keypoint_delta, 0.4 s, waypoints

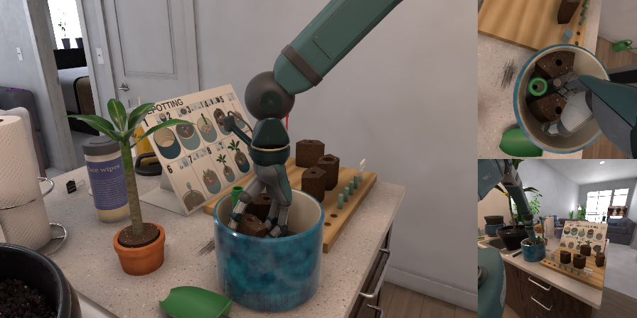R 7 335 520, -53 80 -27, 71 60 36, 53, tips 15 13 124, 24 81 125, 7 81 125. Base. Camera 1358, -1 36 93, 100 3 0

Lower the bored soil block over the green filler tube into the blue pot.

R501488501503502502496497498t500500500i500500500m500500500 B500500500
